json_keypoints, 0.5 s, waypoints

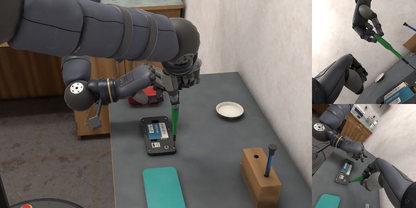R 497 -155 1020, 7 5 -100, -2 100 5, 1, tips 14 38 124, 15 62 125, 7 45 62, -10 43 56, -21 40 52. L 490 -36 961, 83 26 -49, -51 2 -86, 0, tips 21 -44 81, 17 -48 124, 6 -44 74, -10 -40 66, -23 -38 60. Base. Camera 509 -868 1489, -6 83 -56, 100 7 -1
{"right": {"points": [488.6, -160.3, 1139.3, 497.2, -164.8, 1019.2, 496.9, -144.3, 1020.2], "thumb": [13.6, 37.9, 123.9], "index": [15.3, 62.2, 124.9], "middle": [6.7, 44.7, 62.3], "ring": [-9.9, 42.6, 56.4], "little": [-21.0, 40.2, 52.3]}, "left": {"points": [389.9, -66.5, 1020.4, 484.6, -35.5, 952.8, 494.9, -35.9, 970.0], "thumb": [21.1, -44.0, 80.6], "index": [17.2, -47.9, 124.4], "middle": [6.1, -43.7, 74.1], "ring": [-10.2, -40.4, 66.4], "little": [-22.6, -38.3, 60.1]}, "base": [0.0, 0.0, 0.000]}

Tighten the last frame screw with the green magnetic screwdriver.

{"right": {"points": [486.6, -157.5, 1135.2, 492.5, -165.5, 1015.2, 498.3, -146.3, 1015.8], "thumb": [16.6, 55.6, 117.2], "index": [18.3, 42.6, 117.8], "middle": [6.6, 44.3, 63.1], "ring": [-10.5, 42.1, 56.7], "little": [-20.4, 40.2, 52.7]}, "left": {"points": [390.2, -66.8, 1020.2, 484.9, -35.8, 952.6, 495.2, -36.2, 969.8], "thumb": [21.1, -43.9, 80.6], "index": [16.8, -47.8, 125.0], "middle": [5.9, -43.9, 74.8], "ring": [-9.9, -40.3, 66.1], "little": [-22.6, -38.4, 60.0]}, "base": [0.2, -0.1, 0.000]}
